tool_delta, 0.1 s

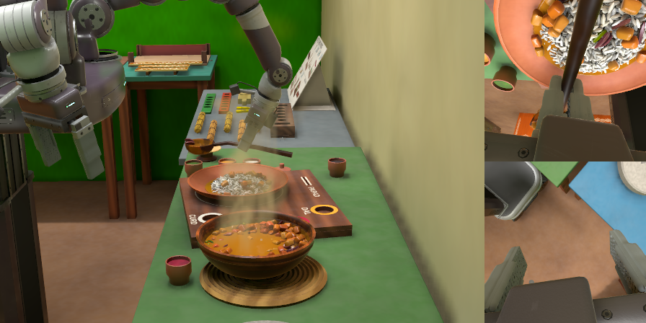R -271 330 1056, 17 96 22, 78 1 -63, 94. L -5 538 1843, -42 90 10, -23 0 -97, 10. Base. Camera 685, -1 30 95, 100 2 0

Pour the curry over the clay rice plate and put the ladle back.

R498501500 L500501499500500500490 B502506500
